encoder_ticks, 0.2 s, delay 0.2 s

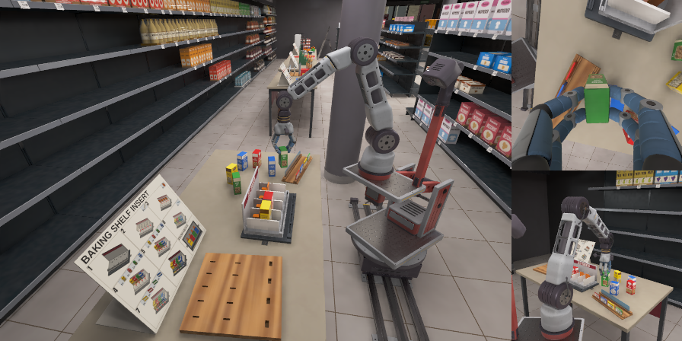R joints 31 17 111 0 53 -10, 709 -249 175, 0 0 -100, 93 -36 0, 29, tips 19 -22 146, 18 23 146, -18 23 146, -18 -22 146. Torso joints 368. Base. Camera 1408 766 747, -41 -77 -49, -87 48 -4
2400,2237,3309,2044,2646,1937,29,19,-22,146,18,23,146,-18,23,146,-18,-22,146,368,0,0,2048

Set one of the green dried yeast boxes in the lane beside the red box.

2275,2252,3261,2053,2681,2140,14,19,-8,141,18,3,139,-18,4,139,-18,-4,139,368,0,0,2048
